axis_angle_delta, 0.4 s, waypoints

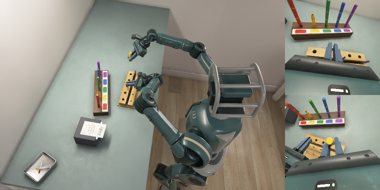R 661 -158 207, 40 50 -77, 78 -62 0, 15. L 585 -35 121, 82 28 -49, 33 -95 0, 6. Base. Camera 62 720 1219, 29 -53 -80, -83 -56 7

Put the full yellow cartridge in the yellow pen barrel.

right position: 0.0 0.0 0.0; gripper: 0.0
left position: 0.0 0.0 0.0; rotation: 0.67 0.27 0.69 0.1; gripper: 0.6
base: 2.0 -5.6 5.1
